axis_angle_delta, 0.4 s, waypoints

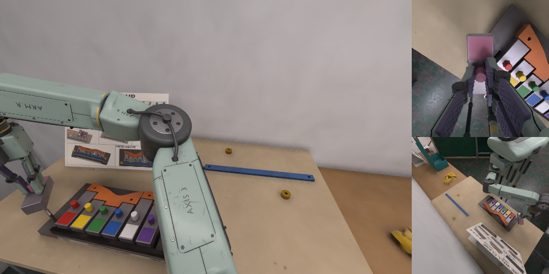R 383 530 152, 1 1 -100, 71 -71 0, 15. Base. Camera 241 29 481, 80 27 -54, 32 -95 0

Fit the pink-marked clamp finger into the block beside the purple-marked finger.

position: 1.6 -8.1 0.3; rotation: -0.02 0.01 1.00 35.2; gripper: 0.0
base: 0.0 0.0 0.0
